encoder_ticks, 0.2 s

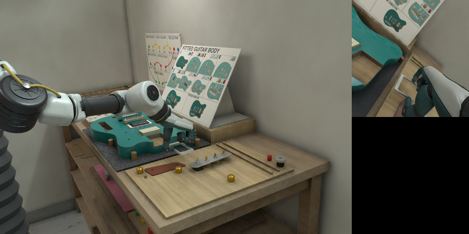R joints -6 48 85 28 -48 34, 411 -572 883, 1 -1 -100, 88 -48 1, 26, tips 16 19 107, 16 76 108, 6 44 63, -10 43 56, -22 42 51. Torso joints 457. Base. Camera -340 -1070 1272, 79 53 -30, 54 -84 -7
1982,2596,3013,2365,1507,2434,26,16,19,107,16,76,108,6,44,63,-10,43,56,-22,42,51,457,0,0,2048

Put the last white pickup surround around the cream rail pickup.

1992,2576,3063,2277,1424,2544,11,16,23,106,17,72,106,6,44,63,-10,42,57,-21,42,51,457,0,0,2048
